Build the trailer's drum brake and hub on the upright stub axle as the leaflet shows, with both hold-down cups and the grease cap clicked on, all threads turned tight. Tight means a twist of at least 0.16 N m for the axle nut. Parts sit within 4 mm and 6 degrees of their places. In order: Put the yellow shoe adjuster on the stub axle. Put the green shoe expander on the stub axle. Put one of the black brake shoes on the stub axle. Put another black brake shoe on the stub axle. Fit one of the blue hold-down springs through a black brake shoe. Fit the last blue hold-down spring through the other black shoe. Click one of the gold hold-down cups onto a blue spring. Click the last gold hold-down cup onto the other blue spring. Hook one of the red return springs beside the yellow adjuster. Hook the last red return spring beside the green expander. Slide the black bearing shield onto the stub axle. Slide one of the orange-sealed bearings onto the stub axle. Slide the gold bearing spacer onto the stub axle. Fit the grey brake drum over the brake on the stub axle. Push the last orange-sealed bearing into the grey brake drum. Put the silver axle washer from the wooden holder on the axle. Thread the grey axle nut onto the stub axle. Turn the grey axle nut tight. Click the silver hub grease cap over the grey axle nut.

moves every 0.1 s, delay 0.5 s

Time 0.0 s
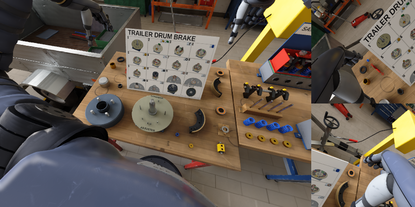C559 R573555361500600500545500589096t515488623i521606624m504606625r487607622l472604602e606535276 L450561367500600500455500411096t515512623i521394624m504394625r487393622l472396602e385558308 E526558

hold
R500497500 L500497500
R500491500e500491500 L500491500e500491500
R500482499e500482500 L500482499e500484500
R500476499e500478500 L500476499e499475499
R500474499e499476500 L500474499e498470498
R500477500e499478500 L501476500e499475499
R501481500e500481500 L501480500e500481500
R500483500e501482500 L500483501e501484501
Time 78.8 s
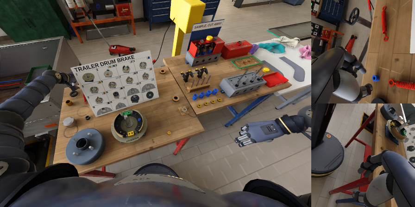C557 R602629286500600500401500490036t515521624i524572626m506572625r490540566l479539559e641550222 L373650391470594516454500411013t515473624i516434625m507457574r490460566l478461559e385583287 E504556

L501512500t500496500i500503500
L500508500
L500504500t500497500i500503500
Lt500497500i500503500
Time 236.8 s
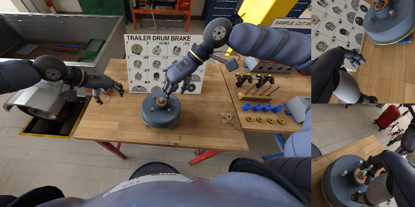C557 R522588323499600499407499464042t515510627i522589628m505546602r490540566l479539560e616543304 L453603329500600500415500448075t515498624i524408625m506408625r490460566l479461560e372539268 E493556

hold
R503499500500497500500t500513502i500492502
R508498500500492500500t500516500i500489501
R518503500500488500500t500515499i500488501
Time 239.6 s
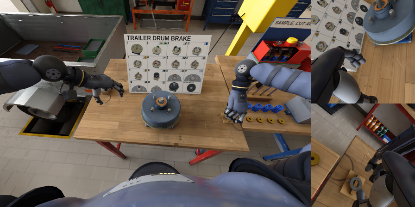C557 R595626319500600499492499400027t516518606i516576608m506544574r490541566l479539560e632555282 L453603329500600500415500448075t515498624i524408625m506408625r490460566l479461560e372539268 E493556

R500511500t501504500i501495500
R500508499i501495500
R500504499t500503500i500495500
Ri500495500
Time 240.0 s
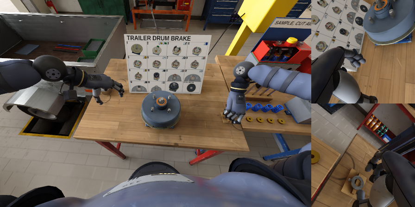C557 R595629319500600499492499400027t516518606i516576608m506544574r490541566l479539560e632556282 L453603329500600500415500448075t515498624i524408625m506408625r490460566l479461560e372539268 E493556

Ri500495500
Rt500496500i501495500
Ri501495500
hold
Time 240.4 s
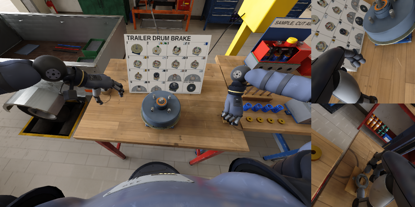C557 R595633318500600499492499400021t517522606i517571607m506544574r490541566l479539560e631557283 L453603329500600500415500448075t515498624i524408625m506408625r490460566l479461560e372539268 E493556

Ri500496500
R500496501i500496500
R500492501i499500500
R500489500t500503500i500499500m500500499r500500499
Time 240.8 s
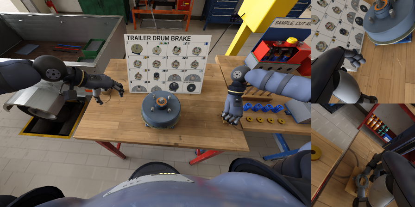C557 R595633318500600499492499400018t517522606i518566607m506544574r490541566l479539560e631557283 L453603329500600500415500448075t515498624i524408625m506408625r490460566l479461560e372539268 E493556

R500487499t500506499i501497498m500500497r500500497l500500498
R498485500500504500500t500504500i500496500m500499500r500499500l499500500
R492483501500510500500t500505500i500496501m500500501l500500501
R480478501500516500500t501504501i500497502l500500501
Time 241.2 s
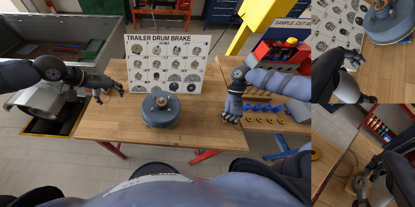C557 R595632319500600500492500400018t517519606i518561607m506544574r490541566l479539560e631557283 L453603329500600500415500448075t515498624i524408625m506408625r490460566l479461560e372539268 E493556

R468475501500521500500t501505500i501496500
R458476501500523500500t501505500i501495500
R454478501500523500500t500505500i500495500e496493509
R452480502500523500500t500505500i500496500
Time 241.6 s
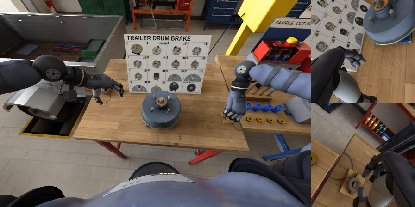C556 R594626319500600500487500401012t517524606i518559607m506543573r490540565l478539559e632556282 L453603329500600500415500448075t515498624i524408625m506408625r490460566l479461560e372539268 E493556

R452481502500523501500t500505500
R452482502500523501500t500505500
R451482502500523501500t500505500
R451483503500523501500t500505500
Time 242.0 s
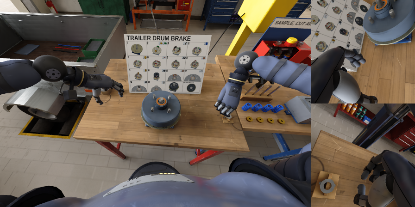C557 R579616319500600500457500410004t518530606i519554608m506544574r490540566l479539560e632554282 L453603329500600500415500448075t515498624i524408625m506408625r490460566l479461560e372539268 E493556

R450483503500523500500t500505500
R450484503500522500500t500505500e488492519
R450484504501522501500t500501499i500499499e486489519
R450485504501522501500t501502498i501497498m500500498r500501498l500500499e482490522
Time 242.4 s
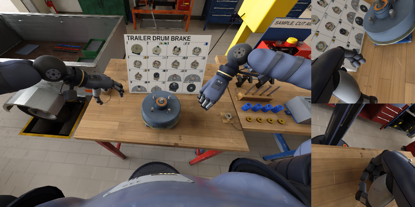C557 R558608320500600500429500430000t518536607i519551608m506544574r490540566l479539560e629552287 L453604329500600500415500448075t515498624i524408625m506408625r490460566l479461560e372539268 E493556

R450488504501522500500m500500497r500500497l501500497e479489524
R452492504501523500500t500503498m500500497e476486524
R457497503500524501500t500502499m500500497r500500497
R471503503501520501500m500500497l500501498
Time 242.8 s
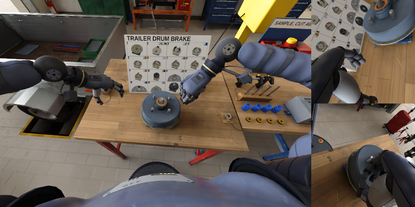C557 R536601321501600499409500458000t517540607i519552608m506544574r490540566l479539560e624551294 L453604329500600500415500448075t515498624i524408625m506408625r490460566l479461560e372540268 E493556

R485508501501513501500
R495506501501507501500r499501499
Rm500500499
hold
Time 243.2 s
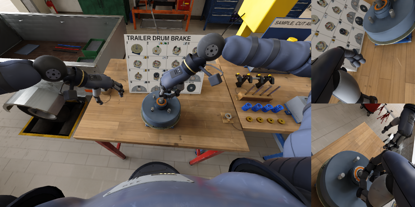C557 R515595323501600499400501491000t518540606i520551608m506544571r491540563l479539557e615545304 L453604329500600500415500448075t515498624i524408625m506408625r490460566l479461560e372539268 E493556

Rr500501499
R500500500500499500500t500501499i500499499
R504495500500495500500t499496500i499505500m500500501r500500501l500500501
R510491500500490500500t498486501i498517501m500500504r500500502l500499502
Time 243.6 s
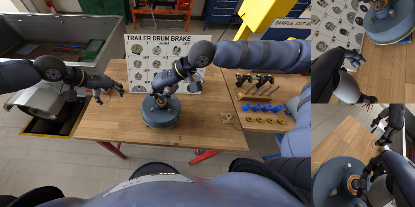C557 R509598324500600500400500508000t518540606i520551608m507544569r490541561l479540555e610543309 L453604329500600500415500448075t515498624i524408625m506408625r490460566l479461560e372539268 E493556

R524494499500483500500t498483500i497523500m500500502r500501503l500499504
R538500498500478500500t499484500i497520500m500500502r500500503
R546507497500477500500t500490500i498510499m500500503
R549512497500478500500e522510476
